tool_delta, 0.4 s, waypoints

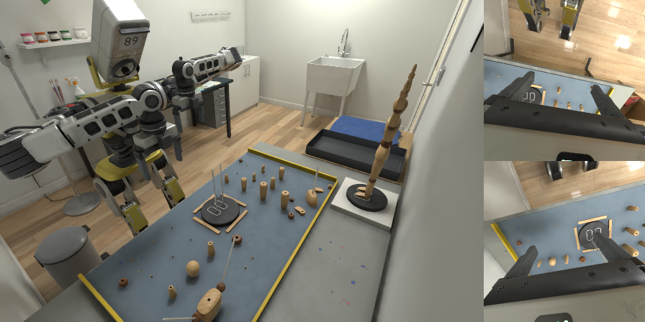R -242 401 584, 0 100 0, 58 0 81, 110. L -211 396 875, 0 100 0, 58 0 82, 110. Base. Camera 643, -1 55 83, 100 2 0

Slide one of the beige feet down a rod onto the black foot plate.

R499500500500500500500 L499500500500500500500 B602500500
